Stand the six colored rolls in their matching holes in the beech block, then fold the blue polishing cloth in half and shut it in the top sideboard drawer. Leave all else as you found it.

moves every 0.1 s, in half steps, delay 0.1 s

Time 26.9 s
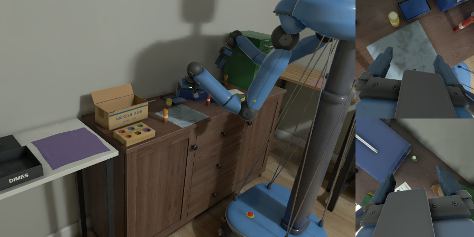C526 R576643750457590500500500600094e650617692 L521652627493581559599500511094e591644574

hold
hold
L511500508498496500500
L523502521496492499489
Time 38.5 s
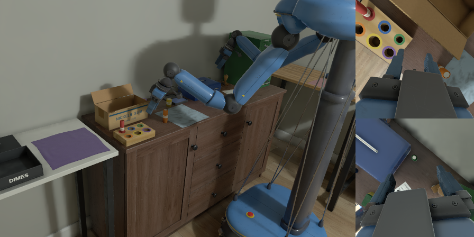C526 R576643750457590500500500600094e650617692 L477656582462592512530500595048e571636570

L568506563
L559504556
L547504545
L533504531
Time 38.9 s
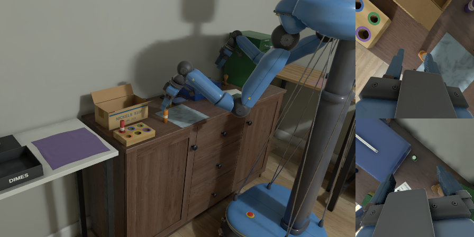C526 R576643750457590500500500600094e650617692 L492657595462592512530500595048e583641574

L519502519
L507500507
hold
hold
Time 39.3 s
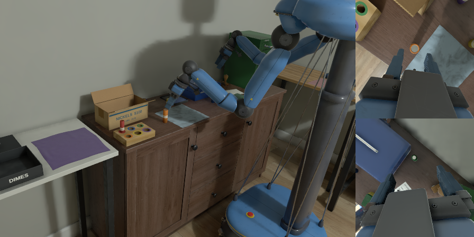C526 R576643750457590500500500600094e650617692 L497657600463592512530500595048e587643575

L496512501500500500497
L490524501500500500491
L486536504
L482542505500500500488
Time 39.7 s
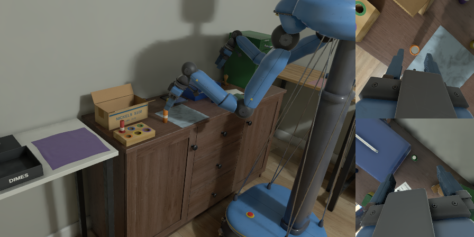C526 R576643750457590500500500600094e650617692 L496660600463592512530500595048e587643575

L484538504
L488526502
L496512501
hold
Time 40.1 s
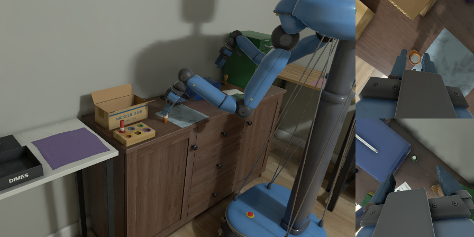C526 R576643750457590500500500600094e650617692 L493668601463592512530500595036e587643575

hold
L500500500500500500464
hold
hold
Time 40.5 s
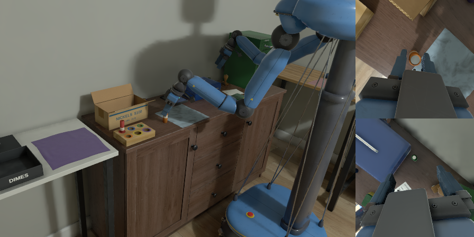C526 R576643750457590500500500600094e650617692 L493669601463592512530500595036e587643575

hold
hold
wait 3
L500482498
L497464496
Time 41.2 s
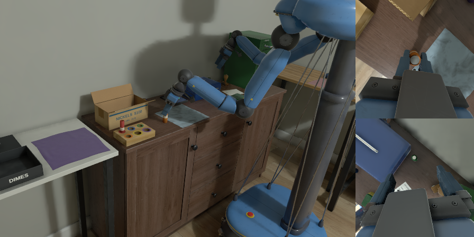C526 R576643750457590500500500600094e650617692 L493669601463592512530500595024e587643575

L492458487
L484462474
L469468456
L459476439
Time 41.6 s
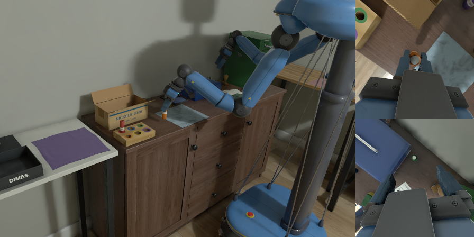C526 R576643750457590500500500600094e650617692 L491661598463592512530500595024e583641575

L450480425
L445480417
L443474418
L445470417
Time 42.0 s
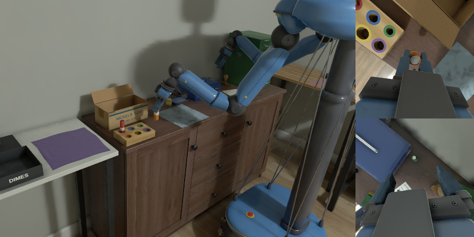C526 R576643750457590500500500600094e650617692 L480657583463592512530499595024e573637570

L445468417
L445470417
L443472418
L445472419
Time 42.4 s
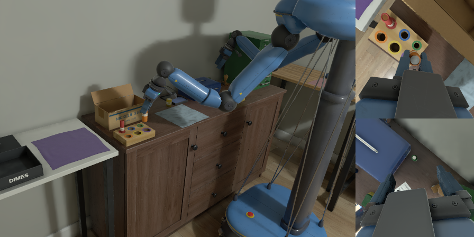C526 R576643750457590500500500600094e650617692 L467650564463592512530499595024e561630563

L450474425
L458476436
L469480454
L479486469
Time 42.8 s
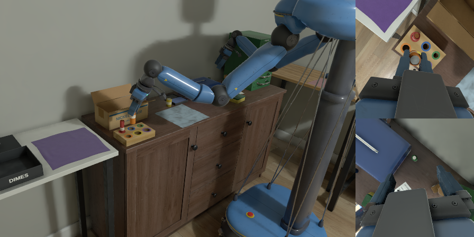C526 R576643750457590500500500600094e650617692 L456646548463592512530499595024e551620555

R502500500 L492492485
L499496496
hold
hold
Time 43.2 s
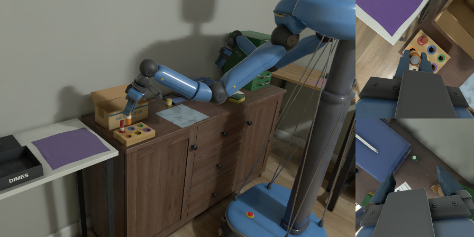C526 R576643750457590500500500600094e650617692 L453644544463592512530500595024e548617553

L502512500
L500528502
L500544502
L500554502
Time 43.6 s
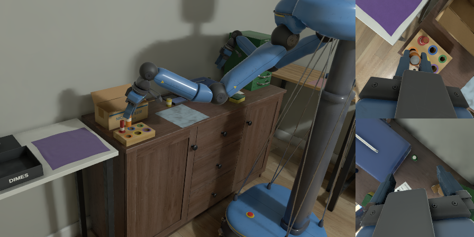C526 R576643750457590500500500600094e650617692 L453648544463592512530500595024e549618553

L502550500
L502540500
L502534500
L502532500
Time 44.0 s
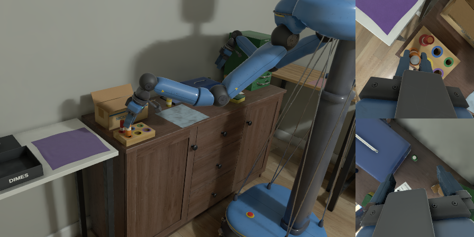C526 R576643750457590500500500600094e650617692 L453660544463592512530499595024e551621554

L500528500
L500524500
L502512500
hold
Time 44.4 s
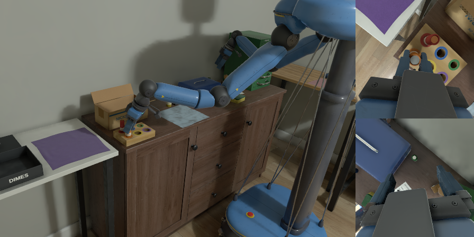C526 R576643750457590500500500600094e650617692 L453666544463592512530500595024e552621554

hold
L502502500500500500510
L502502500500500500509
hold
L500502500500500498500
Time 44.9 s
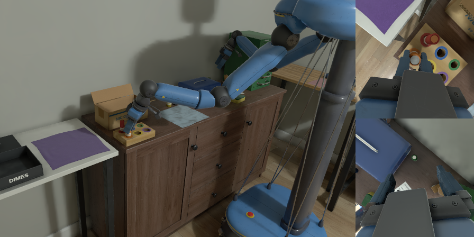C526 R577643750457590500500500600094e650617692 L453666544462592512530500595024e553622554

L500500500
hold
L500488500
L500474500
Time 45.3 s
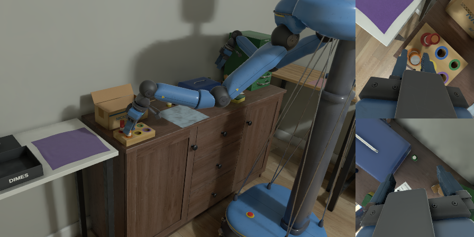C526 R576643750457590500500500600094e650617692 L453666544463592512530500595033e552622554

L501456504
L501440510500502500500
L504438528500504500500
L508448551500504500500
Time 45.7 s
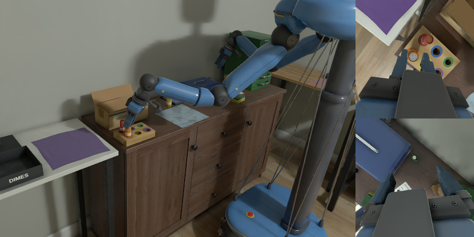C526 R576643750457590500500500600094e650617692 L453657545463592512531500595033e551621554

L511460573500504500504
L513466589500504498500
L515472599500504498507
L515478601500504500500
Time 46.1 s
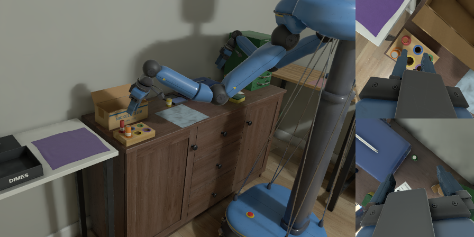C526 R576643750457590500500500600094e650617692 L455647560463592513534500594033e551622561

L515482603502506500511
L515486603502506500500
L515494603500506500505
L515504603500506500500
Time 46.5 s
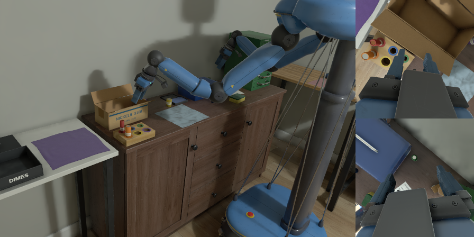C526 R576643750457590500500500600094e650617692 L459643583464592515537500593044e552623571

L513512603500506500500
L515518603500506500500
L515520601502506500500
L515520601502504500500
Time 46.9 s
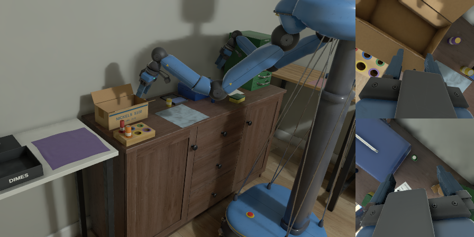C526 R576643750457590500500500600094e650617692 L462646606465592516541500591049e554623581

L513524599500504500503
L513532597500506500500
L507540588
L503546572500504502500
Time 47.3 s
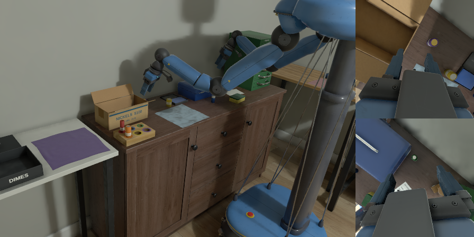C526 R576643750457590500500500600094e650617692 L465652628466592517544500590049e556622590

L500544551
L497534533502502500500
L497520519
hold
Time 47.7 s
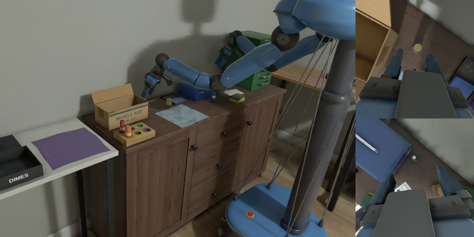C526 R576643750457590500500500600094e650617692 L465661641466592518546500589052e556620596

L502502500
hold
hold
L496510503500500500495
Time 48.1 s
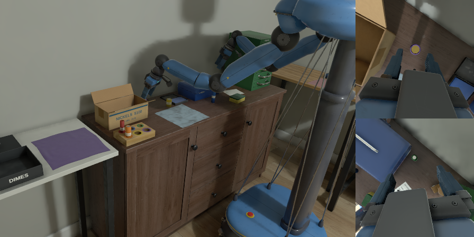C526 R576643750457590500500500600094e650617692 L465662642466592518546499589052e556620596

L491524505500500500489
L489536506
L487542508500500502486
L489536508
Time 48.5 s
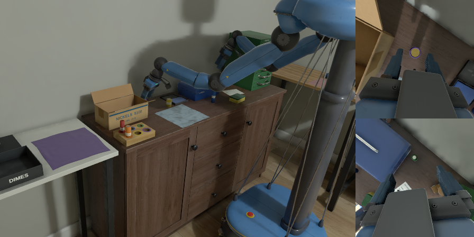C526 R576643750457590500500500600094e650617692 L463667643466592518546499589051e555619597

L493526505500500500500
L496514501
hold
hold
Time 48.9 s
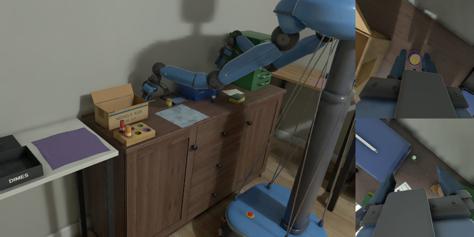C526 R576643750457590500500500600094e650617692 L461674644466592518546500589038e553617598

L502498500500500500462
hold
hold
hold
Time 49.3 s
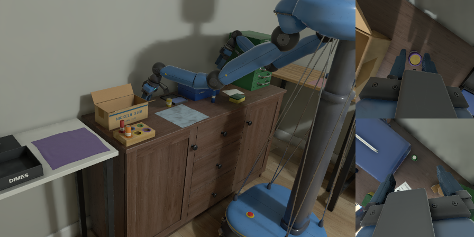C526 R576643750457590500500500600094e650617692 L461674644466592518546500589036e553617598

hold
hold
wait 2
L500484498
L503468495
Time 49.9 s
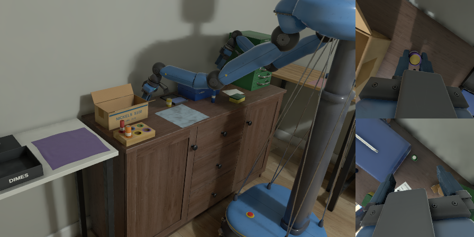C526 R576643750457590500500500600094e650617692 L462673644466592518546500589026e553617598

L516460483500496500500
L529462467500494500500
L545470451500494500500
L557478437500494500500
